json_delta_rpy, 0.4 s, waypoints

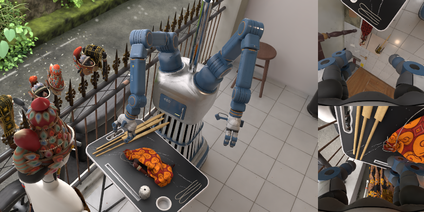R 585 -79 809, 34 -15 -93, 3 99 -15, 60, tips 0 -42 116, 15 41 117, -15 40 117. L 417 420 977, 40 14 -91, -85 -32 -42, 71, tips 0 48 116, 15 -46 118, -15 -46 118. Camera 1500 564 2086, -65 -32 -68, -53 84 11

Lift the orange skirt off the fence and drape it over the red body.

{"right": {"position": {"x": -0.3, "y": -29.9, "z": 69.5}, "rotation": {"roll": 0.0, "pitch": 0.2, "yaw": 0.0}, "thumb": {"thumb_x": 0.0, "thumb_y": -0.4, "thumb_z": -0.5}, "index": {"index_x": 0.0, "index_y": 0.6, "index_z": -0.5}, "middle": {"middle_x": 0.3, "middle_y": 0.7, "middle_z": -0.2}}, "left": {"grip": 0.63, "thumb": {"thumb_x": 0.0, "thumb_y": 0.3, "thumb_z": 0.0}, "index": {"index_x": 0.0, "index_y": -0.4, "index_z": 0.0}, "middle": {"middle_x": 0.0, "middle_y": -0.4, "middle_z": 0.0}}}
